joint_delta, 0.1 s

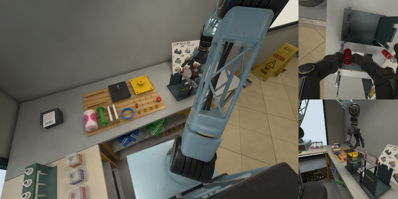R joints 36 27 0 103 0 51 -46, 580 -375 272, -1 0 -100, 98 19 -1, 13, tips 0 -20 175, 30 100 174, 0 16 178, -30 96 176. Torso joints 545. Base. Head -19 53. Camera 10 179 888, 57 -20 -80, -33 -94 0

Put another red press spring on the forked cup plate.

R531520490441505539478487t500512495i500500500m500480492r500500500
